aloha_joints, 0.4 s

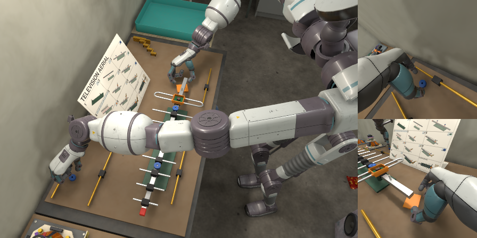R joints 105 88 -116 122 56 -13 61, 532 -332 42, -1 53 -85, 100 2 0, 36, tips 23 19 142, 23 97 143, 8 54 93. L joints 107 6 -109 30 66 -61 79, 1046 143 60, 0 0 -100, -77 -64 0, 33, tips 22 -21 153, 22 -94 155, 9 -55 93. Torso joints 467. Base. Camera 730 688 1119, -11 -58 -80, -99 13 5
[1.869, 0.100, -1.910, 0.529, 1.151, -1.062, 1.376, 0.28, 0.022, -0.021, 0.153, 0.022, -0.094, 0.155, 0.009, -0.055, 0.093, 1.830, 1.538, -2.032, 2.138, 0.976, -0.233, 1.062, 0.31, 0.023, 0.019, 0.142, 0.023, 0.097, 0.143, 0.008, 0.054, 0.093, 0.467, 0.000, 0.000, 0.000]

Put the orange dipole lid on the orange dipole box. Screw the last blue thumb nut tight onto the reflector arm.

[1.847, 0.083, -1.905, 0.492, 1.147, -1.046, 1.365, 0.25, 0.022, -0.025, 0.153, 0.022, -0.091, 0.155, 0.009, -0.055, 0.093, 1.804, 1.518, -2.025, 2.135, 0.869, -0.228, 1.168, 0.30, 0.022, 0.019, 0.142, 0.023, 0.097, 0.143, 0.009, 0.054, 0.093, 0.467, 0.000, 0.000, 0.000]
